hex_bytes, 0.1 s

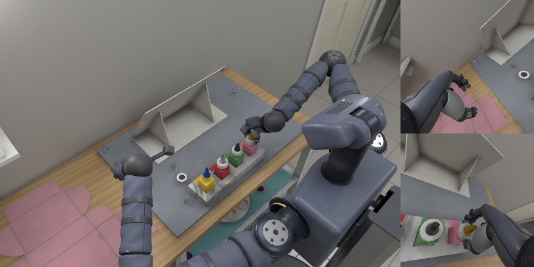R 207 1000 883, -1 100 0, -31 0 95, 31, tips 4 24 123, 25 68 125, 7 72 125, -10 40 59, -21 39 54. L -202 872 597, 0 100 1, 59 1 -80, 48, tips 15 -15 125, 24 -78 126, 6 -78 125, -10 -41 66, -21 -39 59. Base. Camera 1985, 0 74 67, 100 -1 0

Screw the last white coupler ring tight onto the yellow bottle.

800800800800800800D2679074083381A84D81A8028678268017F681F80780080C800800800800800800816800800800800800800800800800800800800800800800800800800
